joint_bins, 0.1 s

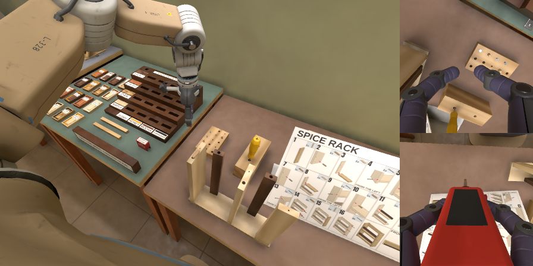R joints 126 39 -104 121 -84 28 80, 330 -262 371, 0 0 -100, 0 100 0, 34, tips 0 -27 145, 0 24 146. L joints 105 26 -126 69 -66 23 -18, 481 320 228, -1 -1 -100, 88 47 -1, 17, tips 0 18 146, 0 -16 147. Torso joints 607. Base. Camera 86 41 695, 57 35 -74, 52 -86 0

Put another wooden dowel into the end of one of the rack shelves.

128 128 128 128 128 128 128 39 128 128 128 128 128 128 115 120 130 101 127 132 102 35 128 128 128 128 128 128 128 128 128 128
